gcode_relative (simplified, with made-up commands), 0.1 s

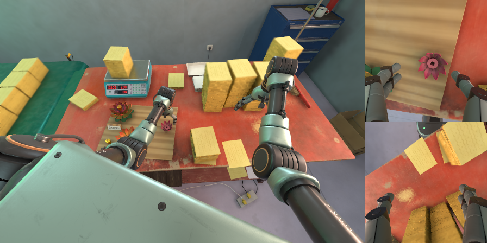R 628 -120 1063, 0 0 -100, 0 100 0, 126, tips 0 -75 146, 12 74 147, -12 74 147. L 521 313 869, -7 14 -99, 37 -92 -15, 102, tips 0 60 145, 12 -59 147, -12 -59 147. Base. Camera 121 27 1607, 50 21 -84, 38 -92 0

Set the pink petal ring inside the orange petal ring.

T2 G91 G1 X1.1 Y-0.9 Z-0.2 A0.0 B0.0 C0.0 S102.1
